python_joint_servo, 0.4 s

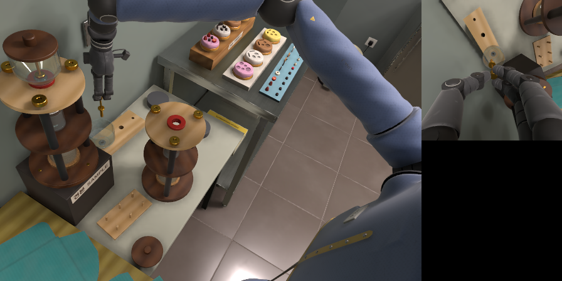R joints 112 2 -121 59 -68 36 -4, 972 74 1037, 3 11 -99, -90 43 2, 2, tips 0 -14 176, 15 11 178, -15 11 178. Torso joints 649. Camera 298 517 1816, 29 -56 -77, -75 -64 18
arm.servo_j([1.959, 0.035, -2.114, 1.036, -1.179, 0.621, -0.078])
arm.gripper.move(0.002)
arm.move_thumb(0.000, -0.014, 0.176)
arm.move_index(0.015, 0.011, 0.178)
arm.move_middle(-0.015, 0.011, 0.178)
torso.move(0.649)

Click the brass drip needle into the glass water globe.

arm.servo_j([1.879, 0.027, -2.105, 1.040, -1.133, 0.546, -0.048])
arm.gripper.move(0.000)
arm.move_thumb(0.000, -0.009, 0.175)
arm.move_index(0.015, 0.008, 0.177)
arm.move_middle(-0.015, 0.006, 0.176)
